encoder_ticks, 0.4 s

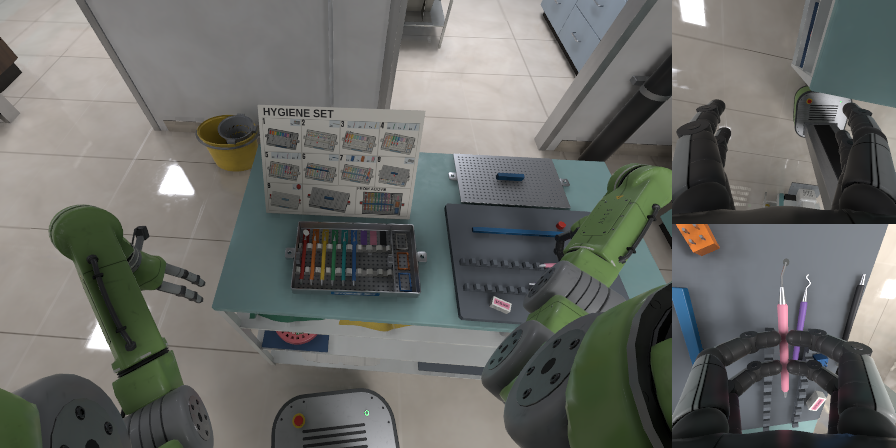R joints 50 23 34 41 125 130 -95, 380 -606 933, -17 0 -99, -98 6 17, 4, tips 18 -10 130, 18 10 131, -18 10 131, -18 -10 131. L joints 25 -35 73 76 62 -151 128, 381 333 988, 0 0 -100, 0 -100 0, 126, tips 18 74 147, 18 -74 147, -18 -74 147, -18 74 147. Torso joints 812. Base. Head -6 57. Camera 102 -10 1645, 54 -5 -84, -10 -100 0
2618,2308,2429,2513,3475,3528,965,4,18,-10,130,18,10,131,-18,10,131,-18,-10,131,2328,1653,2874,2912,2757,334,3501,126,18,74,147,18,-74,147,-18,-74,147,-18,74,147,812,0,0,2048,1984,2700

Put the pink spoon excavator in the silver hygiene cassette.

2473,2128,2583,2588,3408,3607,822,0,18,-6,128,18,3,127,-18,2,127,-18,-2,126,2327,1652,2875,2912,2757,334,3502,126,18,74,147,18,-74,147,-18,-74,147,-18,74,147,812,0,0,2048,1984,2700
